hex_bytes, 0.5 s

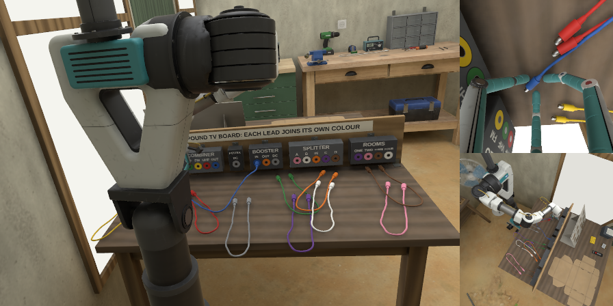R -281 598 1136, -25 97 6, -66 -13 -74, 28, tips 0 -21 199, 18 10 199, -17 10 200. Base. Camera 616, -5 40 92, 99 11 0

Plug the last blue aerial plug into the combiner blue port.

8047FA819800800800FD08008358057D27E57FF8497D6800800800800
